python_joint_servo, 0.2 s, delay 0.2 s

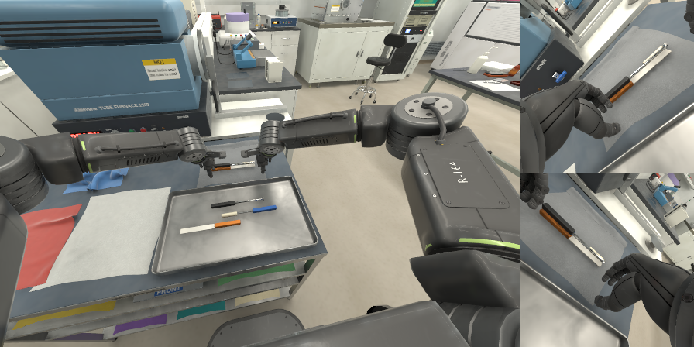R joints 102 31 -116 96 66 -58 76, 584 -109 55, -10 0 -100, 100 0 -10, 28, tips 13 20 104, 18 59 106, 3 61 105, -11 60 102, -23 63 92. L joints 100 26 -115 90 66 -55 73, 604 75 52, -7 0 -100, -100 6 7, 29, tips 13 -18 105, 18 -60 106, 3 -60 105, -10 -60 102, -23 -61 92. Torso joints 613. Base. Camera 134 -16 504, 68 -13 -72, -19 -98 0
right.servo_j([1.781, 0.546, -2.019, 1.677, 1.152, -1.013, 1.320])
right.gripper.move(0.028)
right.move_thumb(0.013, 0.020, 0.104)
right.move_index(0.018, 0.059, 0.106)
right.move_middle(0.003, 0.061, 0.105)
right.move_ring(-0.011, 0.060, 0.102)
right.move_little(-0.023, 0.063, 0.092)
left.servo_j([1.747, 0.447, -2.001, 1.563, 1.157, -0.965, 1.275])
left.gripper.move(0.029)
left.move_thumb(0.013, -0.018, 0.105)
left.move_index(0.018, -0.060, 0.106)
left.move_middle(0.003, -0.060, 0.105)
left.move_ring(-0.010, -0.060, 0.102)
left.move_little(-0.023, -0.061, 0.092)
torso.move(0.613)
base.move(0.000, 0.000, 0.000)

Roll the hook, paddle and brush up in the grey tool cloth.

right.servo_j([1.768, 0.500, -2.015, 1.673, 1.143, -1.026, 1.364])
right.move_thumb(0.013, 0.019, 0.104)
left.servo_j([1.777, 0.497, -2.029, 1.645, 1.169, -1.004, 1.338])
left.move_index(0.018, -0.060, 0.105)
left.move_ring(-0.011, -0.060, 0.103)
